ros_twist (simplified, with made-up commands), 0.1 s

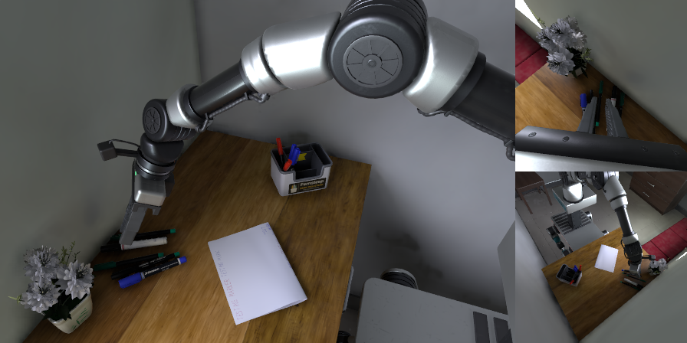R 755 55 92, 36 25 -90, 55 -83 -1, 20. Camera 343 445 670, 26 -73 -64, -94 -34 1

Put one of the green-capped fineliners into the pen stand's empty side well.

twist: {linear: {x: 0.063, y: 0.039, z: -0.064}, angular: {x: -0.03, y: 0.05, z: -0.01}}
gripper: {position: 0.021}
